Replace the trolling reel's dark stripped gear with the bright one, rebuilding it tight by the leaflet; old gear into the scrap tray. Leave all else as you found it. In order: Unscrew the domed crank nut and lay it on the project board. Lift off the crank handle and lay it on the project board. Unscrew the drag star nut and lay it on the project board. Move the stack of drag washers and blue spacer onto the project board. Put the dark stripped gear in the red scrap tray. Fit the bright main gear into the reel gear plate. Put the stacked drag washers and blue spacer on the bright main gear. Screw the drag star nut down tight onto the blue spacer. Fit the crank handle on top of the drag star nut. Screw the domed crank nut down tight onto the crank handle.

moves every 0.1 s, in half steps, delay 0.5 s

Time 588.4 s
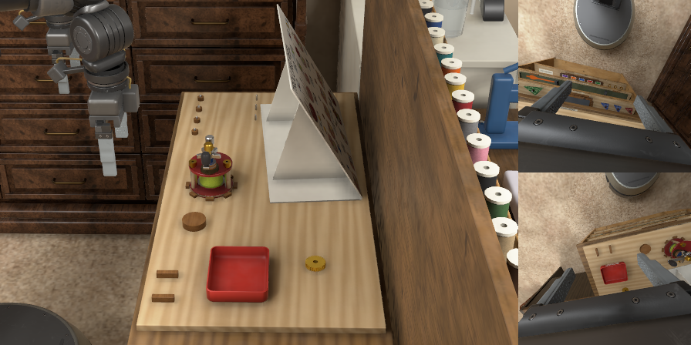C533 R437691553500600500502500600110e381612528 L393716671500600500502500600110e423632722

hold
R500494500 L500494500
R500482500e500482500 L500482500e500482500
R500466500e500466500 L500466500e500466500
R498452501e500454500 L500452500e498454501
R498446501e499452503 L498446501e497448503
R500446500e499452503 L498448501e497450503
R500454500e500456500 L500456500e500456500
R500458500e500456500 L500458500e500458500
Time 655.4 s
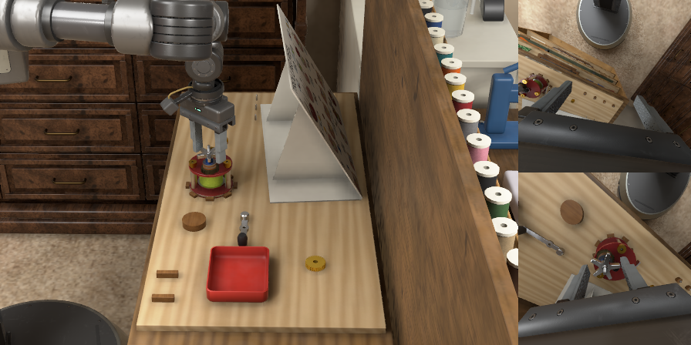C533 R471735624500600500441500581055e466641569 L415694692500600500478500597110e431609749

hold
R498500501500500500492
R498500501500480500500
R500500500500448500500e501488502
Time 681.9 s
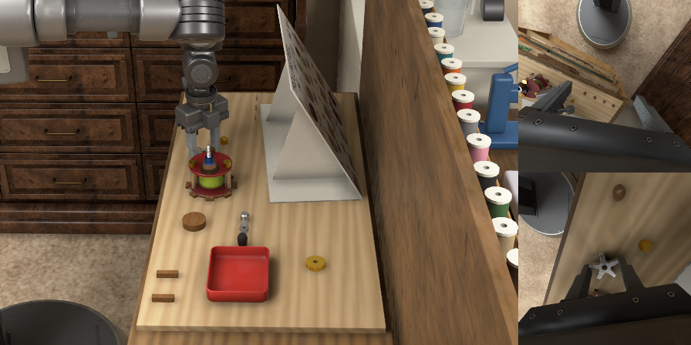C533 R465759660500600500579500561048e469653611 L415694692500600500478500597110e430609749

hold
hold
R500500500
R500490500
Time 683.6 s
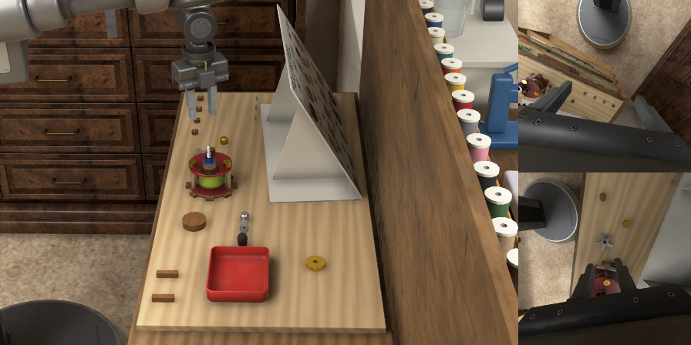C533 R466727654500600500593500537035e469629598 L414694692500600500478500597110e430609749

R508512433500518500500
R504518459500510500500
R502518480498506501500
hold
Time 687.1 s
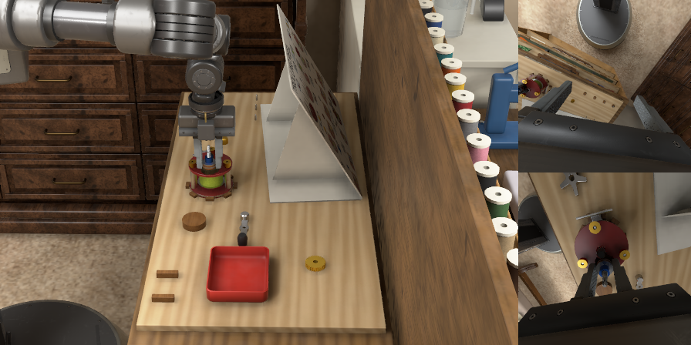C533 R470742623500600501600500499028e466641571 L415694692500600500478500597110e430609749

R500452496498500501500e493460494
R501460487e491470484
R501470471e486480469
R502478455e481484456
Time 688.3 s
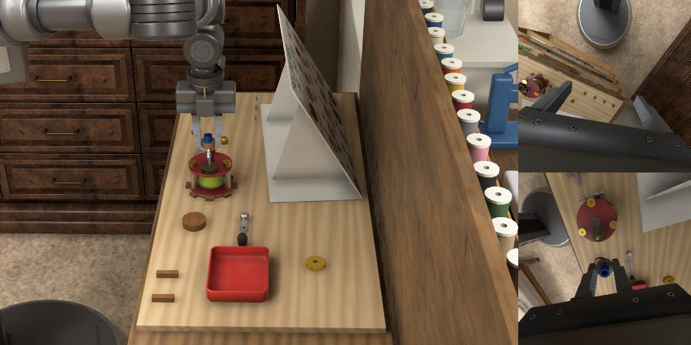C533 R471723609500600500600500499028e458628554 L415694692500600500478500597110e431609749

R502544455
R502556464e489528481
R503566472e499532492
R502570480e499538494
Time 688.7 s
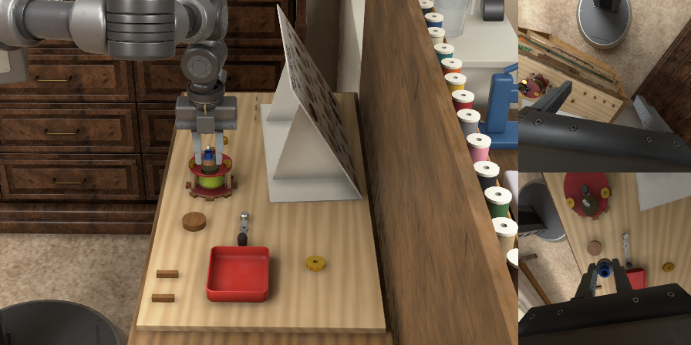C533 R472723594500600500600500499028e451630542 L415694692500600500478500597110e431609749

R501572487e503542497
R499570492e502554495
R500562496
R498560496
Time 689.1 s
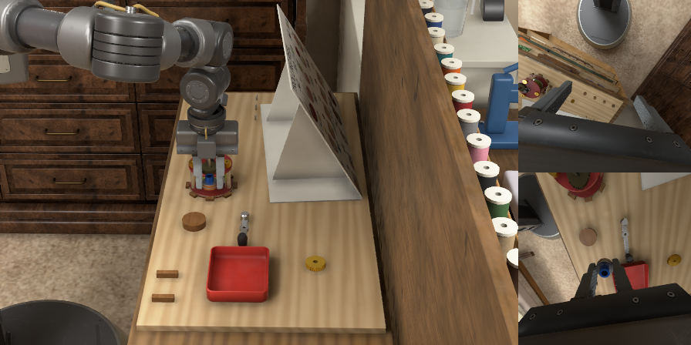C533 R473733586500600500600500499028e449637538 L415694692500600500478500597110e431609749

R500546500
R498540501
R501528502
R500520500
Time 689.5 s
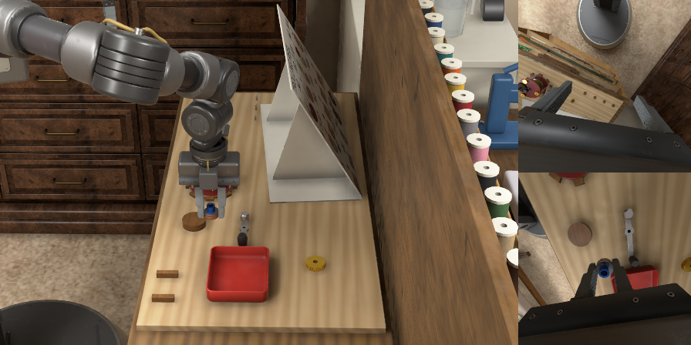C533 R473748583499600500600501499028e450647538 L415694692500600500478500597110e430609749

hold
R498504501
hold
hold
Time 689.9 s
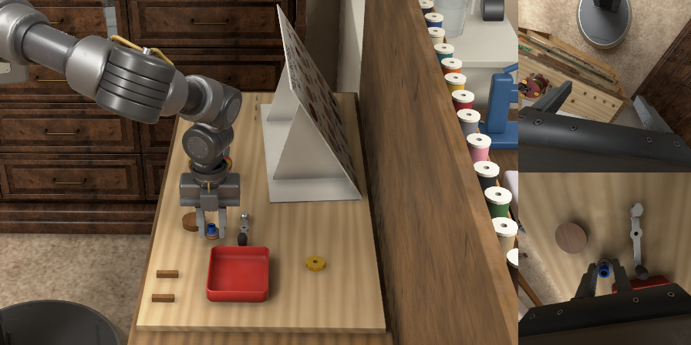C533 R473757583500600500600500499028e451652539 L415694692500600500478500597110e430609749

R500500500500500500510
R500500500500500500507
hold
hold
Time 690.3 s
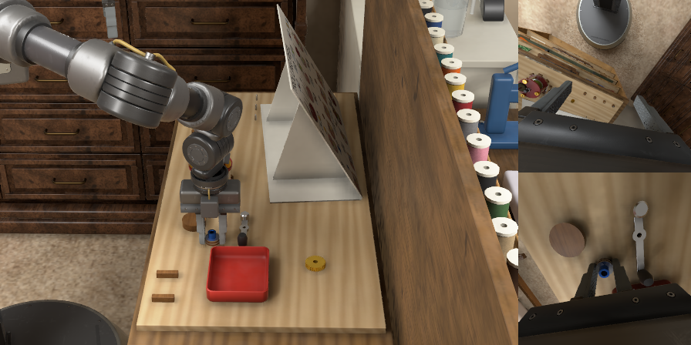C533 R473759583500600500600500499028e451652540 L415694692500600500478500597110e430609749

R500490500
R500472500
R501446502500500500506
R499418503
R500398509
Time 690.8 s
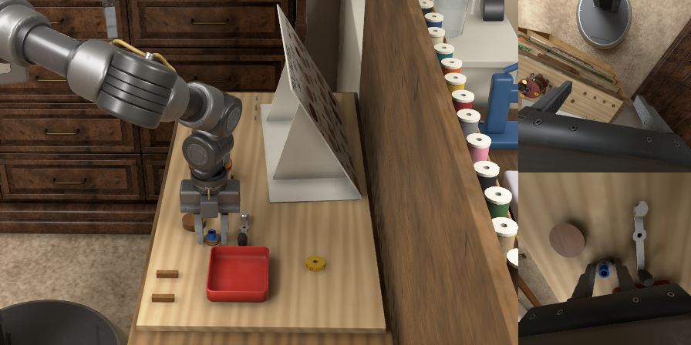C533 R473759583500600500600500499035e451652540 L415694692500600500478500597110e430609749

R497394514500500500500
R499398527e501440506
R499406542
R498428562
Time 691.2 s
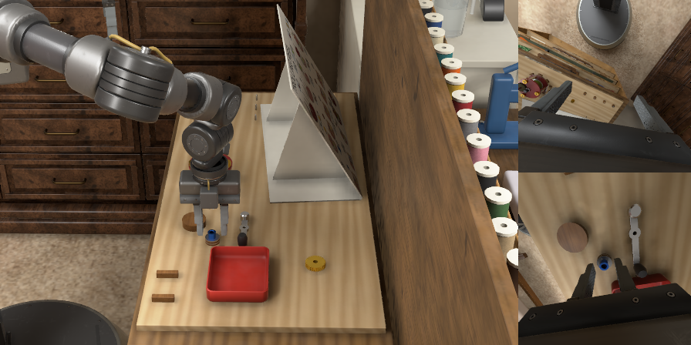C533 R473749583500600500600500499041e449647537 L415694692500600500478500597110e430609749

R496458580
R494482596
R493494605
R494502603e549492592
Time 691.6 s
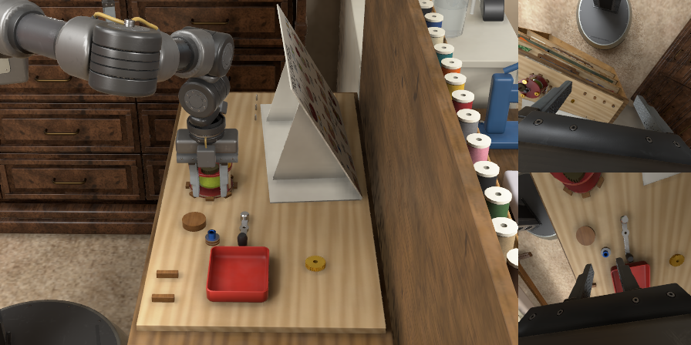C533 R473728588500600500600500499041e449635538 L414694692500600500478500597110e430609749

R494506592
R495512570
R496518545
R498516520
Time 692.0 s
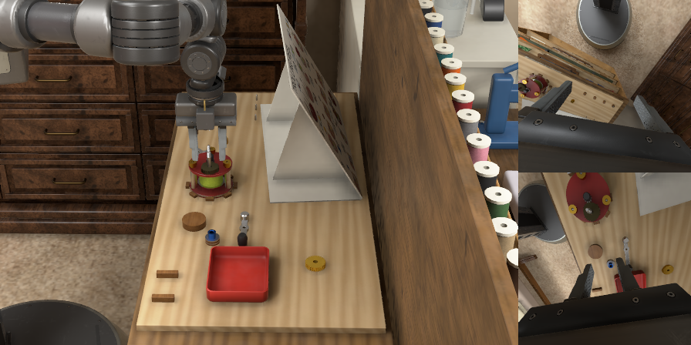C533 R472723606500600500600500499041e458632552 L415694692500600500478500597110e430609749

R500508504
R500502500
hold
hold
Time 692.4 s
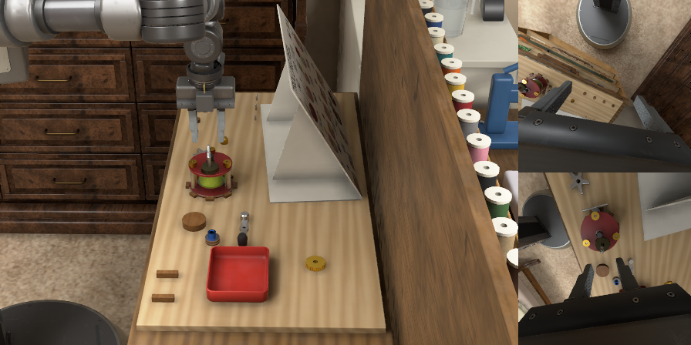C533 R471725621500600500600500499041e464632566 L415694692500600500478500597110e430609749

R500520500
R500542500
R500564500
R500572500
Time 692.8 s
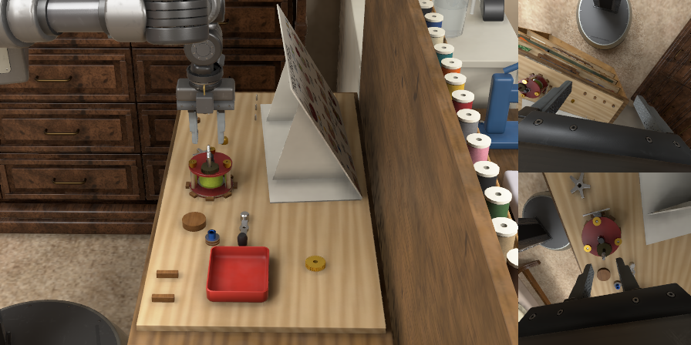C533 R470726622500600500600500499041e464633567 L415694692500600500478500597110e430609749

R500564500
R500546500
R500522500
R498508501
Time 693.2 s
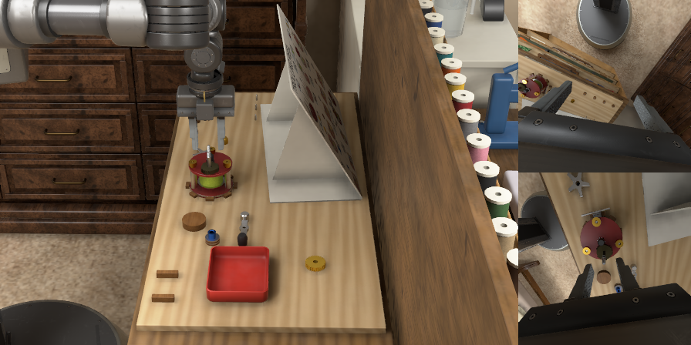C533 R471733622500600500600500499041e465638568 L414694692500600500478500597110e430609749

hold
hold
R500500500500500500488
hold
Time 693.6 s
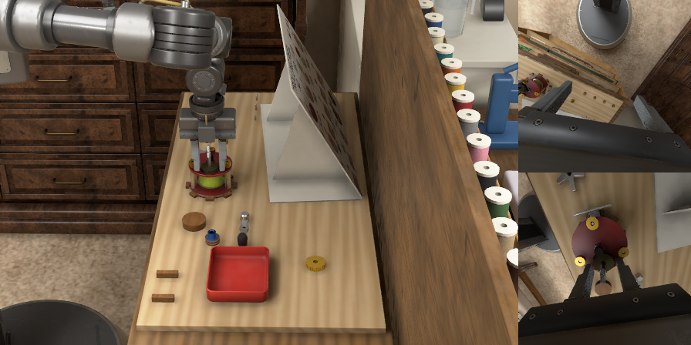C533 R471743622500600500600500499041e466646569 L415694692500600500478500597110e430609749

hold
hold
hold
hold
R500478500500500500490
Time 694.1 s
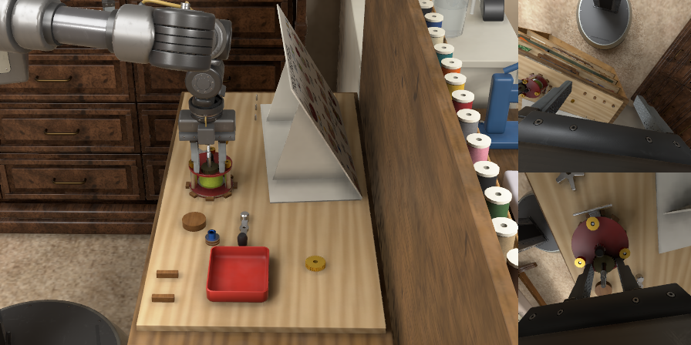C533 R471744622500600500600500499039e466646569 L415694692500600500478500597110e430609749

R500454500
R500426500e495442493
R500412496
R506420478
R512442453
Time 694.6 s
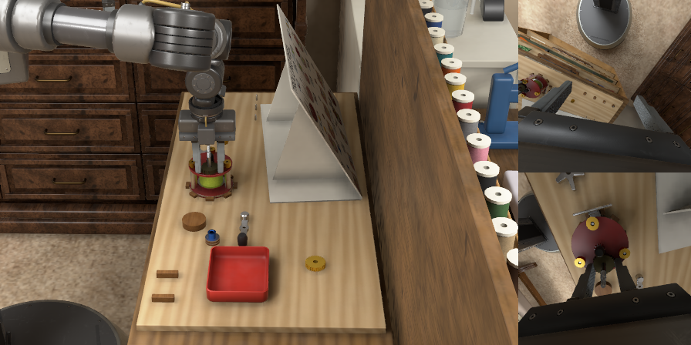C533 R471742622500600500600500499035e466645569 L415694692500600500478500597110e430609749

R522468421
R529488396
R532498384
R533500381e450500419
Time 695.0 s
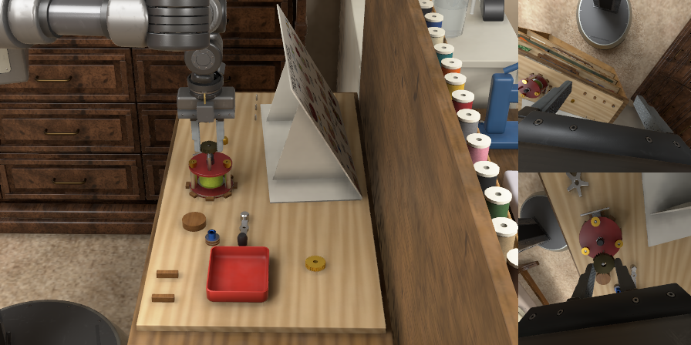C533 R471727621500600500600500499034e464633565 L414694692500600500478500597110e430609749

R532498384
R531500386
R533502385
R533510385
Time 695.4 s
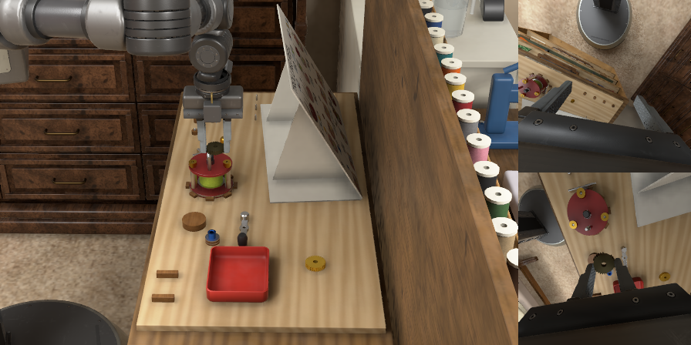C533 R477723602500600500600500499034e456632549 L415694692500600500478500597110e430609749

R532530388
R528550399
R521568428e493526490
R514578457
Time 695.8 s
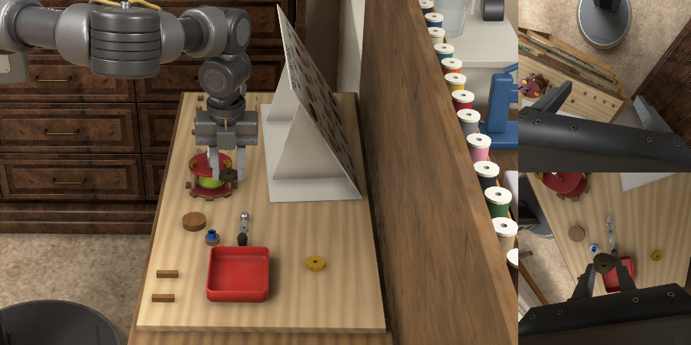C533 R484723578500600500600500499034e446633535 L414694692500600500478500597110e430609749

R507566482
R502546495
R500522500
R496508502
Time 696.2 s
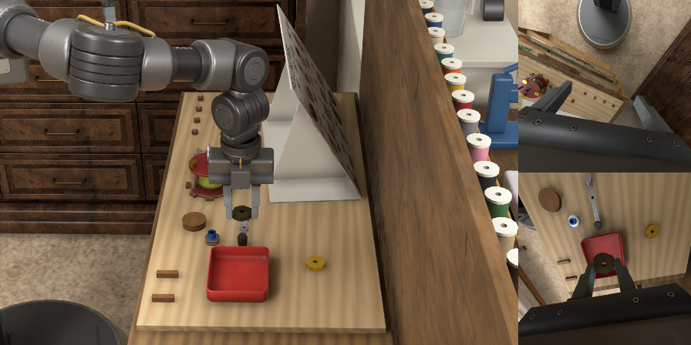C533 R490732558499600501600501499034e442638530 L415694692500600500478500597110e430609749

hold
hold
hold
hold
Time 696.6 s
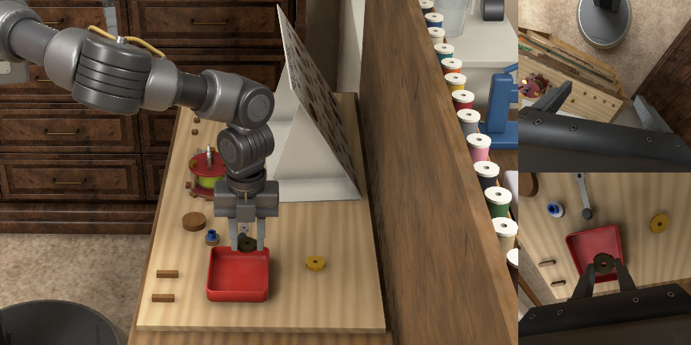C533 R491742555500600500600500499034e444643531 L415694692500600500478500597110e430609749

R501520502
R500542500
R500558500
R500560500
R500550500
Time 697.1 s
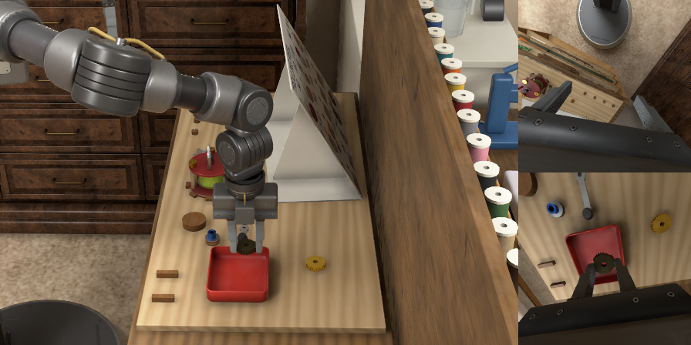C533 R490743555500600500600500499034e443643531 L415694692500600500478500597110e430609749

R500534500
R500514500
R498504501
hold
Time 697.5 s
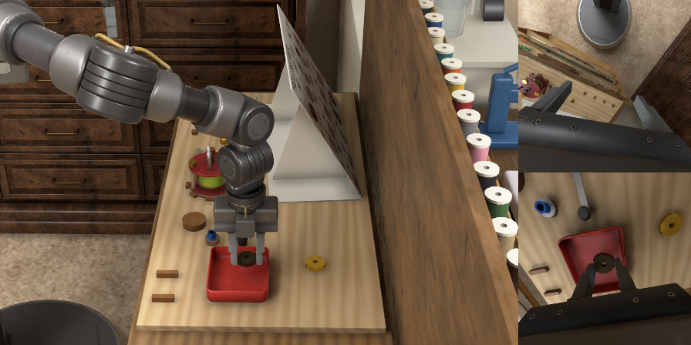C533 R491753555500600500600500499034e446648533 L415694692500600500478500597110e430609749

hold
hold
R500500500500500500510
hold
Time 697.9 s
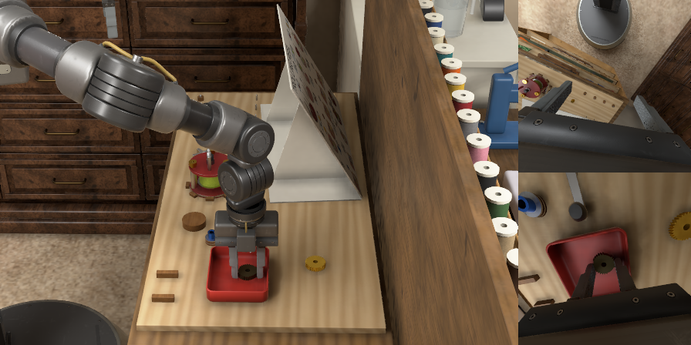C533 R491758555500600500600500499034e446651534 L415694692500600500478500597110e430609749

hold
hold
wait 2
R500490500
R500472500
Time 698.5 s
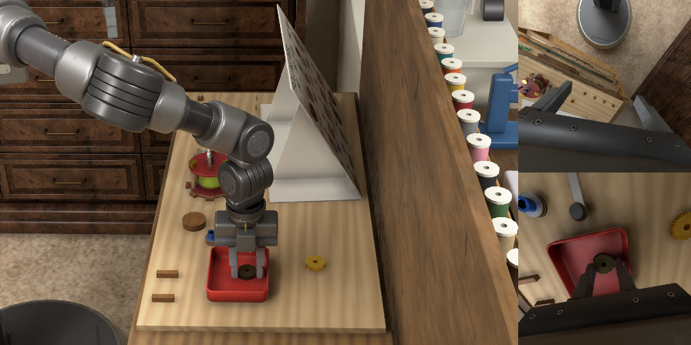C533 R490758555500600500600500499044e446651534 L415694692500600500478500597110e430609749

R505450502
R515436504500504500500
R539436509500510500500
R567450514500516500500
R591470519500520500500
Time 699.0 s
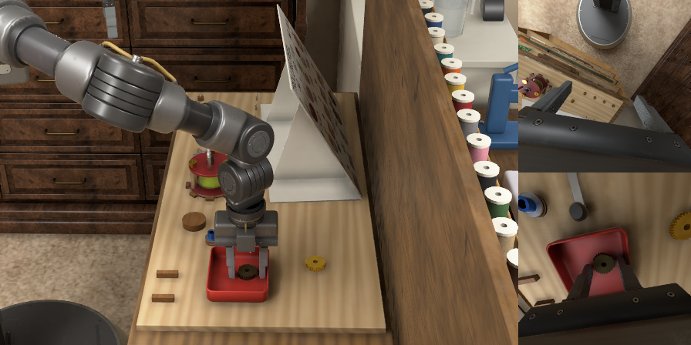C533 R491756555500600500600500499044e446649533 L415694692500600500478500597110e430609749

R604488523498522501500
R602502524498520501500
R587512519500514500500
R562520512
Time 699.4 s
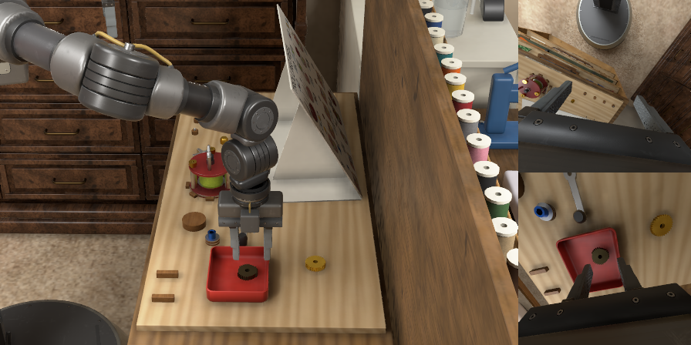C533 R496744556500600500600500494044e448644536 L414694692500600500478500597110e430609749

R535524506499502498500
R514520503
hold
hold
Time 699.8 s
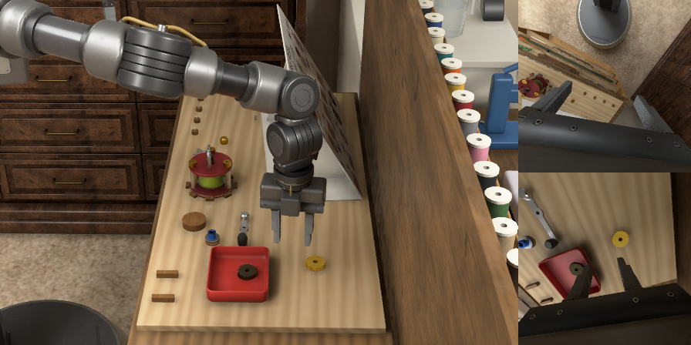C533 R516742561499600500598501480044e461648556 L415694692500600500478500597110e430609749

hold
R500500500
hold
R500502500
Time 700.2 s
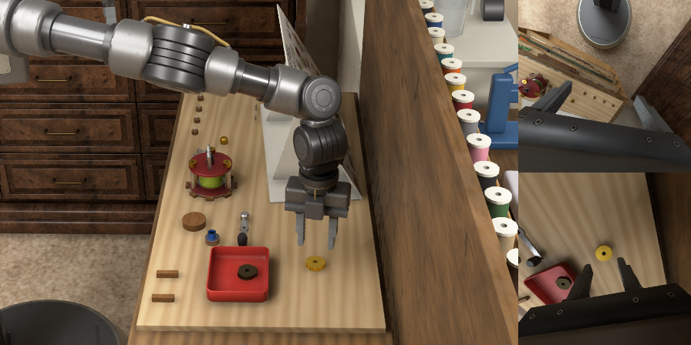C533 R522746563500600500598500478044e464653565 L415694692500600500478500597110e430609749

R498514501
R497528499
R497542499
R500548500
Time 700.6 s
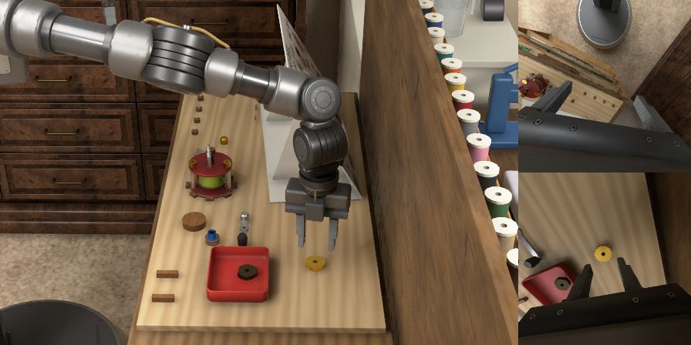C533 R522747562500600500598500478044e464653565 L415694692500600500478500597110e430609749

R498544501
R498532501
R500516500
hold
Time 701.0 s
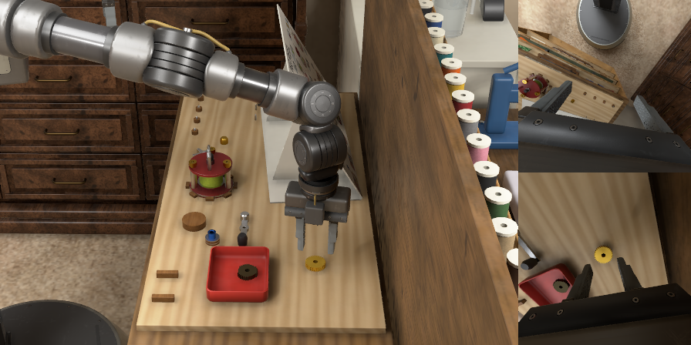C533 R522750562500600500598500478044e465657566 L414694692500600500478500597110e430609749

hold
R500500500
R500500500500500500484
hold
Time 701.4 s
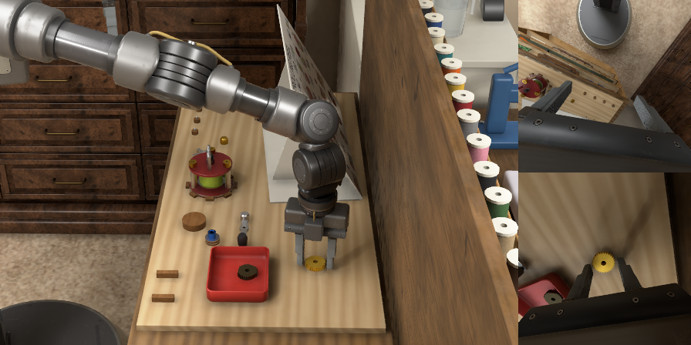C533 R522758563500600500598500479044e465662569 L415694692500600500478500597110e430609749

hold
hold
hold
hold
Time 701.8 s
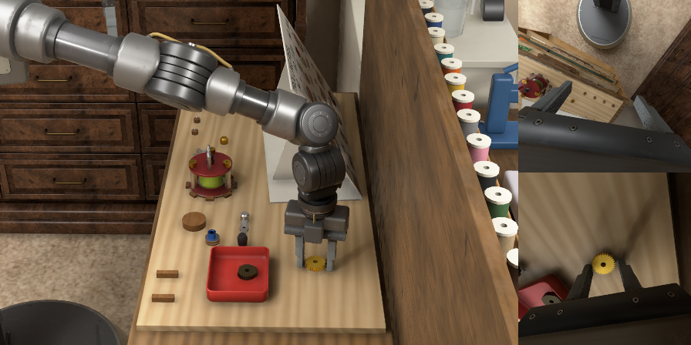C533 R522759562500600500598500479042e465663569 L415694692500600500478500597110e430609749

R500482500500500500490
R498460501
R498428501
R492406506500498500500
R484392513500496500500
R473394523501494502500
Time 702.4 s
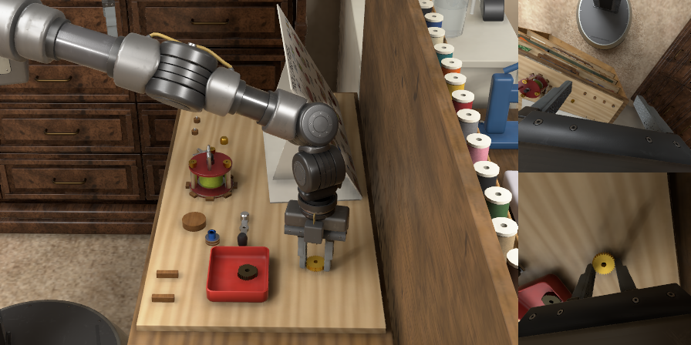C533 R522758562500600500598500479035e465662569 L415694692500600500478500597110e430609749

R458406533501494502500
R444420548501494502500
R430444561501492502500e469452453
R420466567501492502500
